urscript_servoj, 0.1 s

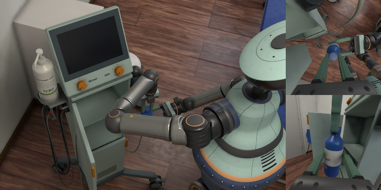R joints 41 -2 -102 36 24 46 -153, 411 184 848, 16 99 -3, 99 -16 -1, 53. L joints 69 44 -87 105 73 -82 -134, 409 181 925, 0 -1 -100, -28 -96 1, 28. Torso joints 449. Camera -436 805 2414, 49 -35 -80, -51 -86 5
servoj([0.7217, -0.0436, -1.7721, 0.6280, 0.4175, 0.8052, -2.6654]) # right
rq_move(86) # right
servoj([1.2050, 0.7708, -1.5228, 1.8412, 1.2679, -1.4355, -2.3404]) # left
rq_move(166) # left
set_torso([0.449])

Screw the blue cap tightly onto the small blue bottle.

servoj([0.7223, -0.0407, -1.7710, 0.6338, 0.4182, 0.8031, -2.6673]) # right
rq_move(103) # right
servoj([1.2061, 0.7699, -1.5220, 1.8437, 1.2688, -1.4376, -2.3376]) # left
rq_move(115) # left
